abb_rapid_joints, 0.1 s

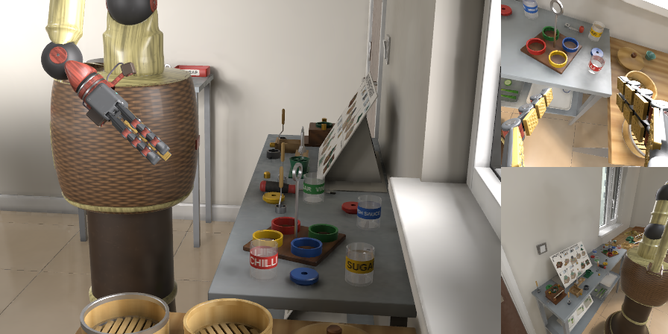R joints 95 8 57 93 77 51 6, 195 -488 224, 74 -15 -65, 6 -95 29, 97. Torso joints 424. Camera 472 -1832 603, -7 96 -29, 100 7 1
MoveAbsJ [95.4,7.8,57.3,92.8,77.3,50.7,6.0], vmax, fine, tool0;
g_MoveTo 97.5;
Set_torso [424.2];

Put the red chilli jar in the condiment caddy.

MoveAbsJ [88.1,9.2,57.1,91.9,84.4,43.1,12.5], vmax, fine, tool0;
g_MoveTo 67.9;
